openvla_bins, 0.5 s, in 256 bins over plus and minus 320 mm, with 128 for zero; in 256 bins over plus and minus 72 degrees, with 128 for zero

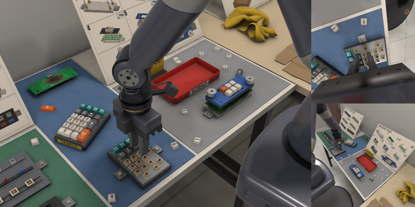R -39 99 843, 2 76 65, 68 47 -57, 24. Base. Camera 1477, 0 -75 -66

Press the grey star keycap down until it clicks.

128 122 125 128 128 128 65 128 128 128
